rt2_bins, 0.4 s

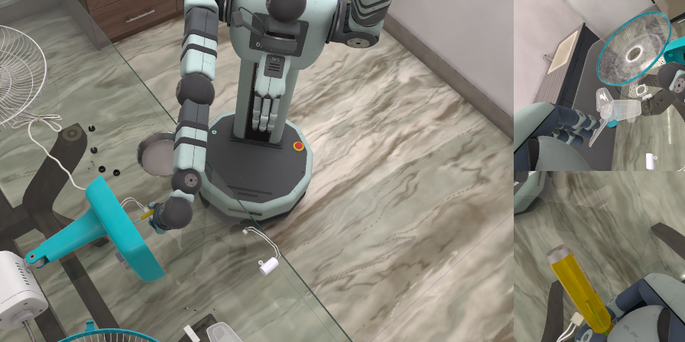R 577 -247 58, -53 -73 -43, 28 33 -90, 0, tips 15 33 103, 15 40 103, 5 39 51, -9 36 47. L 484 -17 423, 0 0 -100, -100 0 0, 81, tips 13 10 103, 18 -89 104, 3 -89 105, -11 -90 102. Camera 1059 -27 1133, -51 3 -86, -13 99 11

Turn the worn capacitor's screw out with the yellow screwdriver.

0 127 129 125 162 95 119 255 127 128 128 129 127 127 128 128 128 128 128 128 128 128 128 128 128 128 0 128 128 128 128 128 128 128 128 128 128 128 128
